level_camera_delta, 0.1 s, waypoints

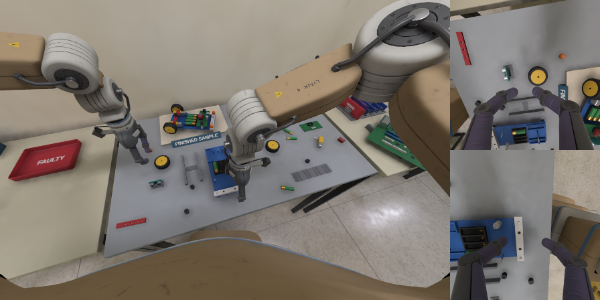R 42 492 200, 0 100 -4, 18 -4 -98, 58, tips 0 -38 146, 0 37 146. L -270 438 292, 0 100 1, -17 -1 98, 24, tips 0 21 146, 0 -20 147. Base. Head 0 54. Camera 1374, 0 81 58, 100 0 0

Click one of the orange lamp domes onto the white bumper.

R500500500501500500499t500500500i500500500 L501500500498500500501t500500500i500500500 B494499453 E500500
